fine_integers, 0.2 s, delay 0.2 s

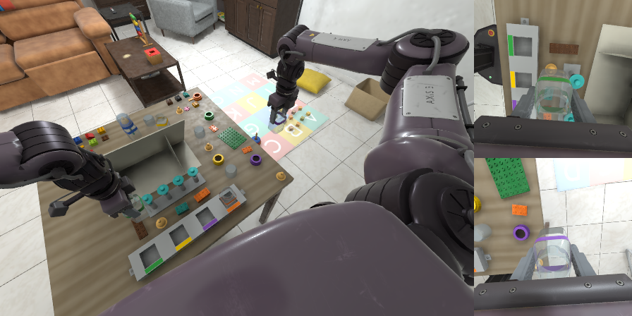R 526 -451 207, 0 0 -100, 15 -99 0, 53. L 424 149 212, 0 0 -100, 99 15 0, 53. Base. Head -28 55. Camera 121 -39 718, 50 -27 -83, -47 -88 0
52621,-45062,20707,31302,2342,24,5309,42367,14890,21154,20502,23752,38,5309,0,0,0,-4942,9660

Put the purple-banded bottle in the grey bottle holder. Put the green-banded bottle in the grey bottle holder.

48198,-33975,21422,31320,2347,-23,4830,37659,25508,21844,20464,23810,4,4829,1,-2,2,-4941,9661
